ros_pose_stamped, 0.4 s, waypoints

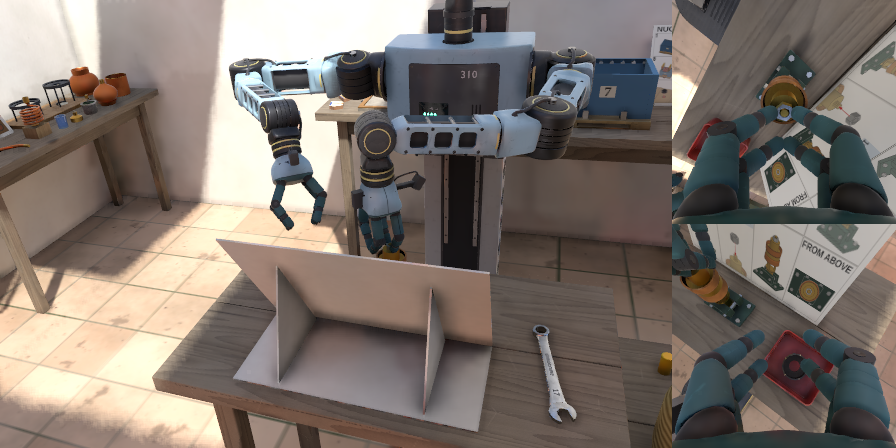R 451 -246 957, 47 33 -82, 58 -82 0, 39, tips 19 -28 131, 19 28 131, -19 27 131, -19 -27 131. L 490 -70 944, 0 0 -100, 78 63 0, 12, tips 19 15 130, 19 -14 130, -19 -7 127, -19 6 127. Base. Camera 1336 197 1503, -80 -34 -50, -34 94 -9
right_pose: {position: {x: 0.4513, y: -0.2464, z: 0.9571}, orientation: {x: -0.909, y: -0.289, z: -0.286, w: 0.090}}
right_gripper: {position: 0.0393}
right_thumb: {thumb_x: 0.0185, thumb_y: -0.0278, thumb_z: 0.1312}
right_index: {index_x: 0.0186, index_y: 0.0277, index_z: 0.1312}
right_middle: {middle_x: -0.0186, middle_y: 0.0271, middle_z: 0.1308}
right_ring: {ring_x: -0.0186, ring_y: -0.0270, ring_z: 0.1308}
left_pose: {position: {x: 0.4901, y: -0.0696, z: 0.9442}, orientation: {x: -0.430, y: -0.903, z: 0.001, w: 0.002}}
left_gripper: {position: 0.0125}
left_thumb: {thumb_x: 0.0185, thumb_y: 0.0148, thumb_z: 0.1304}
left_index: {index_x: 0.0186, index_y: -0.0139, index_z: 0.1305}
left_middle: {middle_x: -0.0186, middle_y: -0.0065, middle_z: 0.1271}
left_ring: {ring_x: -0.0186, ring_y: 0.0059, ring_z: 0.1272}
base: {forward: 0.0000, left: 0.0000, turn_left: 0.000}

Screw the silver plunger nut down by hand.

right_pose: {position: {x: 0.4511, y: -0.2463, z: 0.9573}, orientation: {x: -0.909, y: -0.289, z: -0.286, w: 0.089}}
right_gripper: {position: 0.0390}
right_thumb: {thumb_x: 0.0185, thumb_y: -0.0280, thumb_z: 0.1312}
right_index: {index_x: 0.0186, index_y: 0.0275, index_z: 0.1312}
right_middle: {middle_x: -0.0186, middle_y: 0.0270, middle_z: 0.1311}
right_ring: {ring_x: -0.0186, ring_y: -0.0269, ring_z: 0.1306}
left_pose: {position: {x: 0.4711, y: -0.0724, z: 0.9445}, orientation: {x: -0.839, y: -0.544, z: 0.000, w: 0.002}}
left_gripper: {position: 0.0004}
left_thumb: {thumb_x: 0.0185, thumb_y: 0.0068, thumb_z: 0.1274}
left_index: {index_x: 0.0186, index_y: -0.0009, index_z: 0.1245}
left_middle: {middle_x: -0.0186, middle_y: -0.0025, middle_z: 0.1251}
left_ring: {ring_x: -0.0186, ring_y: 0.0019, ring_z: 0.1252}
base: {forward: 0.0000, left: 0.0001, turn_left: 0.000}
